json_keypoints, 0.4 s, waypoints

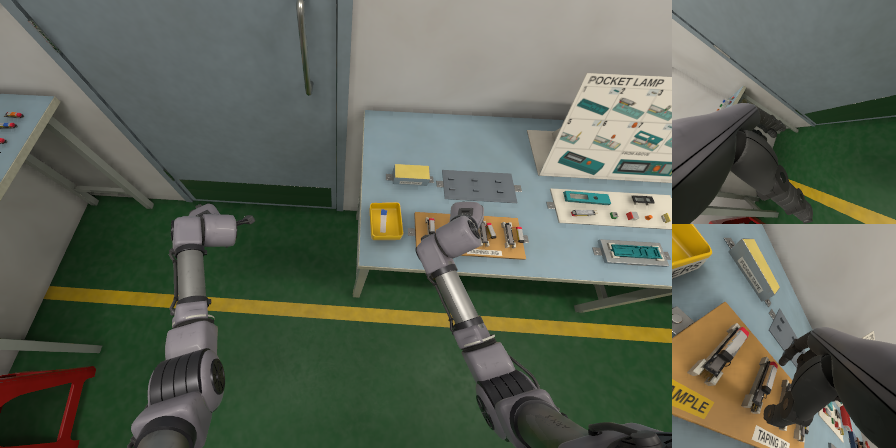R 442 -459 874, -16 -42 -89, 89 -45 5, 39, tips 15 9 125, 24 83 126, 5 44 74, -11 40 66, -27 38 59. L 663 219 834, 3 20 -98, -93 -34 -10, 96, tips 15 12 123, 26 -105 124, 5 -106 125, -16 -106 122, -40 -102 103. Base. Camera 218 -18 1644, 40 -12 -91, -29 -96 0
{"right": {"points": [460.9, -408.1, 981.0, 415.5, -445.5, 872.4, 467.8, -472.1, 875.5], "thumb": [15.0, 9.4, 124.6], "index": [23.8, 82.9, 125.5], "middle": [5.0, 43.6, 73.7], "ring": [-11.3, 40.2, 65.6], "little": [-27.1, 37.7, 59.0]}, "left": {"points": [659.9, 195.0, 951.2, 609.3, 199.0, 828.0, 717.7, 238.7, 839.3], "thumb": [15.0, 12.0, 123.1], "index": [25.9, -105.4, 124.4], "middle": [5.0, -106.2, 125.3], "ring": [-16.1, -106.3, 121.7], "little": [-39.7, -102.0, 103.2]}, "base": [0.0, 0.0, 0.000]}

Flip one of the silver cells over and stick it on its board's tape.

{"right": {"points": [421.0, -441.5, 992.8, 390.8, -439.5, 873.0, 442.8, -466.8, 873.9], "thumb": [14.9, 9.7, 124.6], "index": [24.1, 83.1, 125.6], "middle": [5.0, 43.2, 73.7], "ring": [-11.4, 40.2, 65.7], "little": [-27.1, 37.7, 59.1]}, "left": {"points": [659.6, 194.9, 951.0, 608.9, 198.9, 827.8, 717.3, 238.6, 839.1]}, "base": [0.0, -0.2, 0.000]}
